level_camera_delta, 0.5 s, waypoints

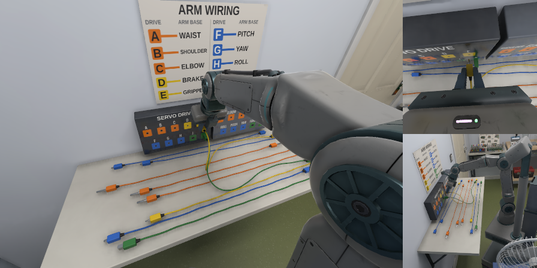R 8 329 508, -16 87 47, 94 0 33, 15. Base. Head 6 36. Camera 464, 0 58 81, 100 0 0

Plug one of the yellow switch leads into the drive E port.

R497499517501501501485 B500500500
